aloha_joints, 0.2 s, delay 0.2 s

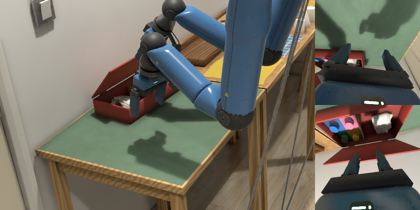R joints -18 12 111 -15 -87 20, 600 -110 194, 63 -7 -77, 11 99 0, 50. L joints -17 3 116 0 -102 0, 478 93 113, 28 -8 -96, 29 96 0, 94. Torso joints 683. Base. Camera -354 1289 853, 49 -74 -45, -86 -50 -11
[-0.300, 0.053, 2.018, -0.003, -1.779, 0.006, 1.00, -0.307, 0.216, 1.945, -0.259, -1.520, 0.342, 0.53, 0.683, 0.000, 0.000, 0.000]

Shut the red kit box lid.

[-0.301, 0.055, 2.015, -0.003, -1.779, 0.006, 1.00, -0.382, -0.019, 1.940, -0.363, -1.231, 0.494, 0.48, 0.683, 0.000, 0.000, 0.000]
